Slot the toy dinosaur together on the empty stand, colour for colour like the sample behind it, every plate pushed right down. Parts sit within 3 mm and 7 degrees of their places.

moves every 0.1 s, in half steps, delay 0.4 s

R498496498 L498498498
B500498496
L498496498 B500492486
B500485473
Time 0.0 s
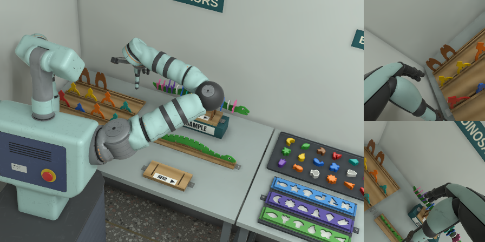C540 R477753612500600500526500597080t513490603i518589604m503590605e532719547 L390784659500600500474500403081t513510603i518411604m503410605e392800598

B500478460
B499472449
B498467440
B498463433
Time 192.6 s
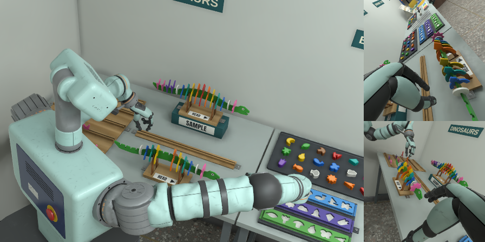C540 R569790514455589502471483594080t513490603i518589604m503590605e559712448 L478793593501600499400501496006t512474605i513447605m506463562e398787569

L442512562502462500500e476504489
L444510562500462500500e481502490
L444510562500462502500e485500494
L442512562502462502500e487500494
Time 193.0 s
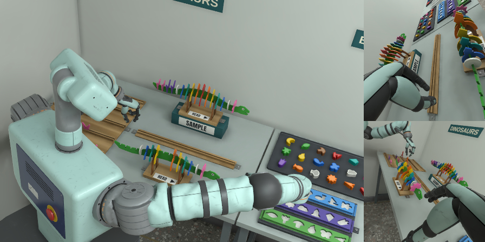C540 R569790514455589502471483594080t513490603i518589604m503590605e559712448 L467796606501600499404500471006t512474605i513447605m506463562e392788567

L444512562502462500500e489500495
L444512562500462500500e494500499
L443512560500462502500e498498502
L443514560502462502500
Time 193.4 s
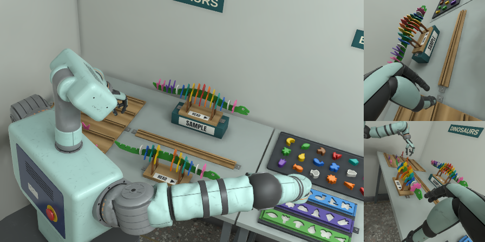C540 R569790514455589502471483594080t513490603i518589604m503590605e559712448 L454799620501600499417500445006t512474605i513447605m506463562e387788565

L445514560502462502500
L451514553500466502500
L459512544500472500500
L470510532502478500500
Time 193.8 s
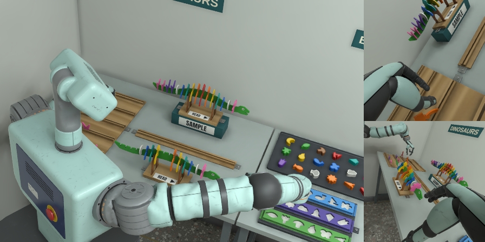C540 R569790514455589502471483594080t513490603i518589604m503590605e559712448 L442802634501600499436500423006t512474605i513447605m506463562e385788564

L481508521502486502500
L489504511502492502500
hold
L498498498
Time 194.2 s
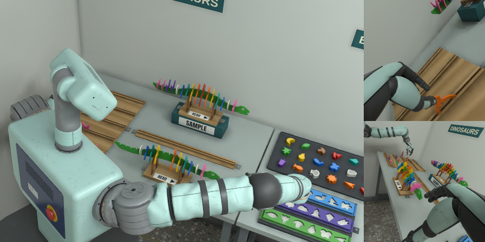C540 R569790514455589502471483594080t513490603i518589604m503590605e559712448 L431806646501600499458500409006t512474605i513447605m506463562e385787566

hold
hold
hold
hold
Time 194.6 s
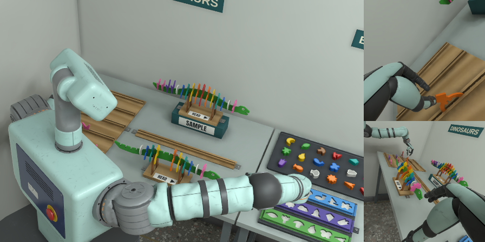C540 R569790514455589502471483594080t513490603i518589604m503590605e559712448 L429807648500600500462500408006t512474605i513447605m506463562e385787566

L500496498
L502496498
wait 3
L499502496
L499508496t500497500i500503500
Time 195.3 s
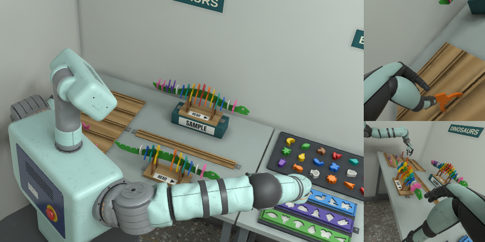C540 R569790514455589502471483594080t513490603i518589604m503590605e559712448 L430807648500600500461500408006t512474605i513447605m506463562e385787566

L499516496t501495499i501504499
L499522496t500497500i500502500
L500520498t500497499i500503499
L500514498t500496499i500504499m500500498
Lt500501500i500500501m500500501
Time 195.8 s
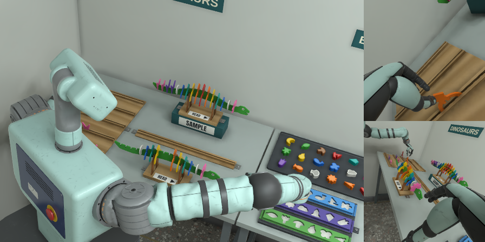C540 R569790514455589502471483594080t513490603i518589604m503590605e559712448 L430809647500600500462500408005t512473605i513448606m506463562e385787566

Li500499501m500500501
Lt500500501i500500501
L498498498t500497501i501506500
Lt500496500
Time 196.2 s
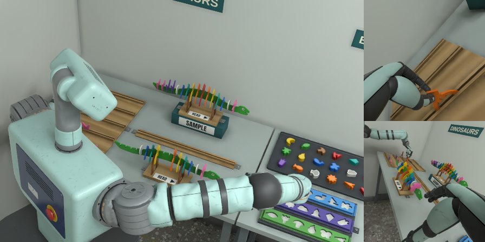C540 R569790514455589502471483594080t513490603i518589604m503590605e559712448 L430813647500600500461500408000t513469604i514452604m506463561e385788564

L500496498498500500500t500494500i501506499
L500496498t500497499
Lt501493497i501507497m500500498
Lm500500497
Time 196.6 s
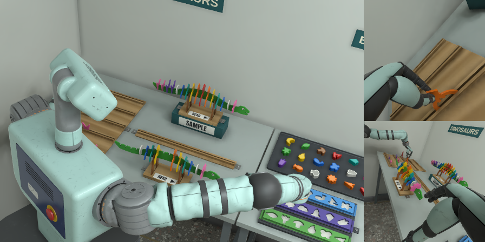C540 R569790514455589502471483594080t513490603i518589604m503590605e559712448 L430813647500600500462500408000t513469605i514453606m506463563e385788564

Lt501492498i501508498
Lm500500497
L498494498
L498480498
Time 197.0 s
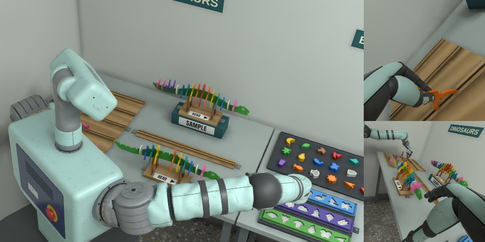C540 R569790514455589502471483594080t513490603i518589604m503590605e559712448 L430813647500600499461499408000t513468604i514455606m506463561e385788565

L500464498m500500497
L507446491500504500500
L516432482500510500500
L530426466500520500500
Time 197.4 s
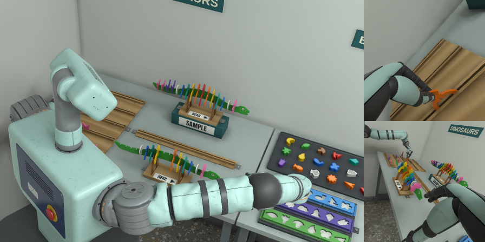C540 R569790514455589502471483594080t513490603i518589604m503590605e559712448 L430813647500600499462499408000t513467605i514455606m506463558e385788565

L542424452500528500500e512492517
L551430443500534500500
L556440438498536500500
L558448436498538500500
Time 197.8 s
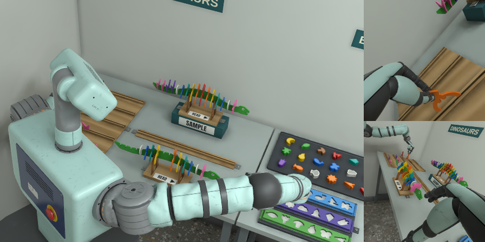C540 R569790514455589502471483594080t513490603i518589604m503590605e559712448 L432800645500600499456500410000t513467605i514455606m506463556e385786567

L558454436498538500500
L560462436498538500500e523488519
L560464436498538498500e527488519
L558468436498538498500e525486521
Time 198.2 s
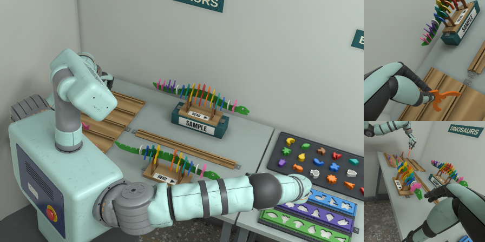C540 R569790514455589502471483594080t513490603i518589604m503590605e559712448 L444787632499600500435499424000t513467605i514455606m506463556e387784571

L558472436498538500500e527486521
L560476434498540500500e533486520
L560478434498540500500e539488517
L558482436498538500500e542490515
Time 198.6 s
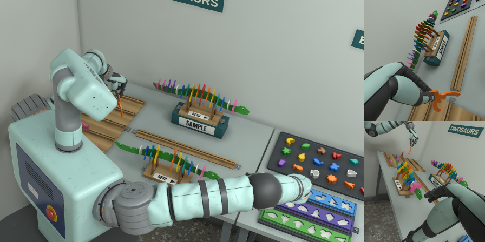C540 R569790514455589502471483594080t513490603i518589604m503590605e559712448 L457778618499600500416499446000t513467605i514455606m506463556e391781575

L558486436498538500500e546490512
L560488436498538498500e551494507
L560492436498538498500e555496501
L558498436498538500500e556498497
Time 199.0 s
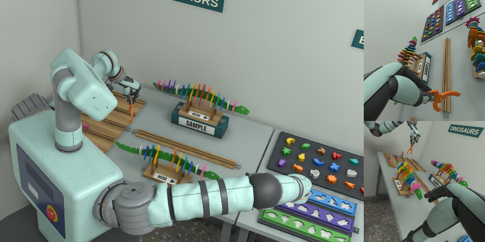C540 R569790514455589502471483594080t513490603i518589604m503590605e559712448 L471774604498600500404498472000t513467605i514455606m506463556e397778579

L558502434498538500500e559502490
L556510436498536500500e560508482
L554518438498536498500e557512474
L545532448498532498500e546520466
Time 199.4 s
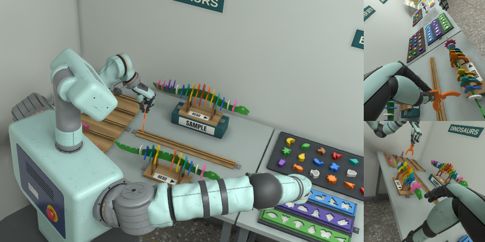C540 R569790514455589502471483594080t513490603i518589604m503590605e559712448 L484772590497600500400497501000t513467605i514455606m506463556e408776581

L535540459500524500500e535526461
L521546473500514500500
L508548487500506498500
L501540496500502498500
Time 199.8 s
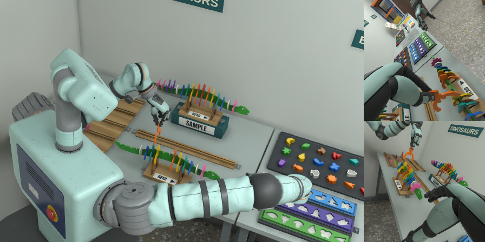C540 R569790514455589502471483594080t513490603i518589604m503590605e559712448 L497776577497600500404497529000t513467605i514455606m506463556e420778578

L498526498
L496512501
hold
hold
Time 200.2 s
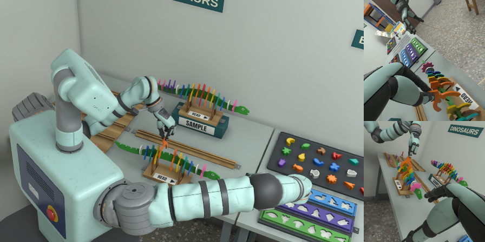C540 R569790513455589502471483594080t513490603i518589604m503590605e559712448 L501787572497600500408497538000t513467605i514455606m506463556e425783570

hold
hold
hold
hold
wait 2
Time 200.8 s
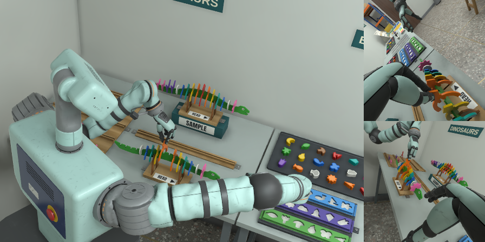C540 R569790513455589502471483594080t513490603i518589604m503590605e559712448 L501790572497600500408497538000t513467605i514455606m506463556e424786567

L494500501499494494500
L494504499496490488500
L494508497497492492500e494518473
L496512499
L498514500
L498514500
L498508498
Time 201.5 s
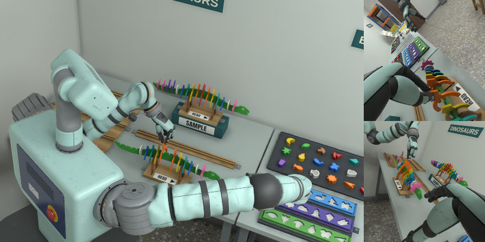C540 R569790514455589502471483594080t513490603i518589604m503590605e559712448 L501791572502600498406502534000t513467605i514455606m506463556e422788565

L498502498
hold
L498498500
hold
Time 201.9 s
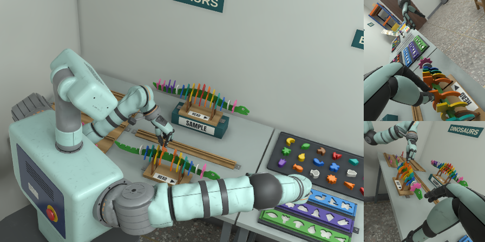C540 R569790513455589502471483594080t513490603i518589604m503590605e559712448 L501794572502600498406503533000t513467605i514455606m506463556e421790562

hold
hold
L498502498
L498506498
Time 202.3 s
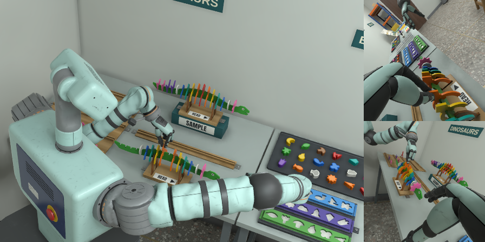C540 R569790513455589502471483594080t513490603i518589604m503590605e559712448 L501795572502600498406503533000t513467605i514455606m506463556e421790561

L498504498500498500500
L498502500
hold
hold
hold
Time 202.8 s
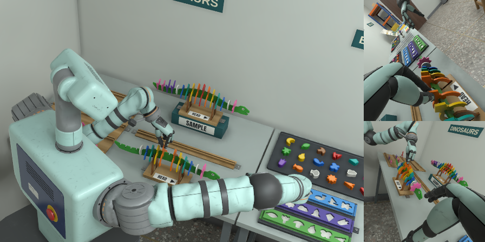C540 R569790513455589502471483594080t513490603i518589604m503590605e559712448 L501796572502600498406503533000t513467605i514455606m506463556e421790561

Lt501496499i501504499
Lt499500500i500501500
Lt500501500i500499500
Lt500502500i499498500
Lt500502500i499497500
Lt500502499i499496500
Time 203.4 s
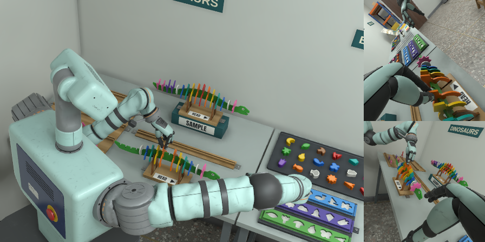C540 R569790513455589502471483594080t513490603i518589604m503590605e559712448 L501797572502600498405502532000t513467605i514455606m506463556e421791560

Lt500505499i499491499m500500503
Lt501504499i499489499m500500504
Lt501502500i500494499m500500505
Lt501499500i500499500m500500502
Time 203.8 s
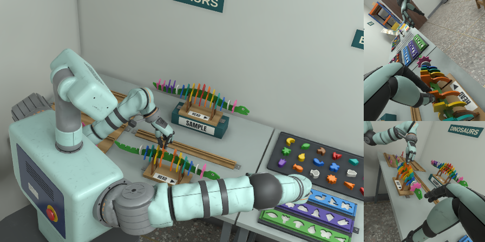C540 R569790513455589502471483594080t513490603i518589604m503590605e559712448 L501797572502600498405502532000t512470605i514455606m506463556e421791560

L498490498t500498500m500500502
L498474498m500500502
L496466501
L494466503e508488517
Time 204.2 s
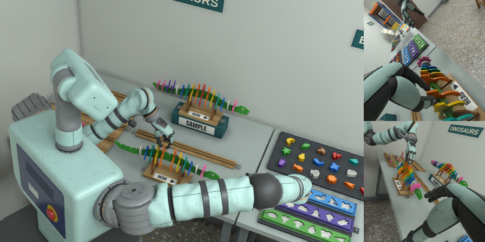C540 R569790513455589502471483594080t513490603i518589604m503590605e559712448 L501797572502600498405502532006t513474604i513447605m506463559e421791560

L483474510500494500500t500502500i500498500e500494512
L469486524500488500500e481498511
L453494539500482500500e463502509
L436500551500476500500e448506507
